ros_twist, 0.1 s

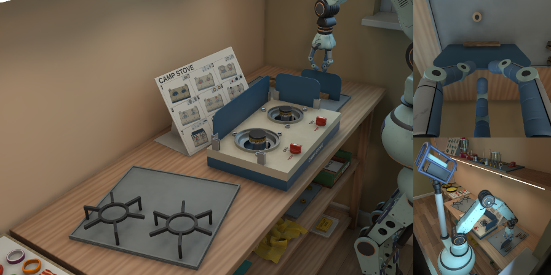R 427 -183 966, 0 0 -100, 86 -52 0, 22, tips 0 -19 146, 16 9 146, -16 10 146. Base. Camera -269 1634 1714, 51 -71 -49, -82 -57 -4

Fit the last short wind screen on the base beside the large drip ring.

twist: {linear: {x: -0.001, y: 0.000, z: -0.076}, angular: {x: 0.00, y: 0.00, z: 0.00}}
gripper: {position: 0.020}
thumb: {thumb_x: 0.000, thumb_y: 0.026, thumb_z: 0.004}
index: {index_x: -0.021, index_y: -0.010, index_z: 0.000}
middle: {middle_x: 0.000, middle_y: 0.000, middle_z: 0.000}
cmd_vel: {linear: {x: 0.000, y: 0.000}, angular: {z: 0.00}}
